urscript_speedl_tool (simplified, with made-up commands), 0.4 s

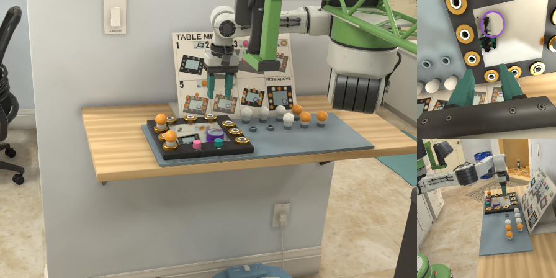R 64 588 1631, 0 100 0, -96 0 -28, 44. Base. Camera 730, 2 41 91, 100 -5 0

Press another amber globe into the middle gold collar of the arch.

speedl(in_tool([0.001, -0.227, 0.035, 0.00, 0.00, 0.00]), a=5)
rq_move(135)
set_base([0.000, 0.000, 0.000])
